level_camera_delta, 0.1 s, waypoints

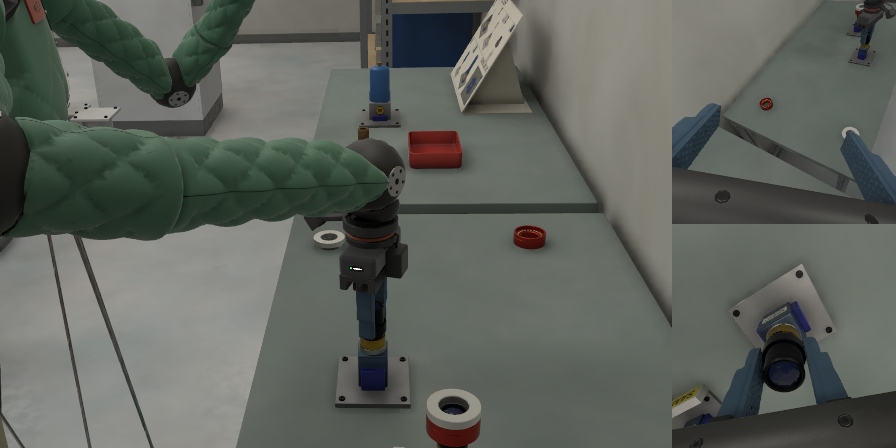R 31 570 927, 1 100 0, 36 0 93, 36. L -7 211 1643, 49 49 -72, -86 38 -33, 110. Camera 672, -1 42 91, 100 3 0

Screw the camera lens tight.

R500500501500599500490 L500500500500500500500
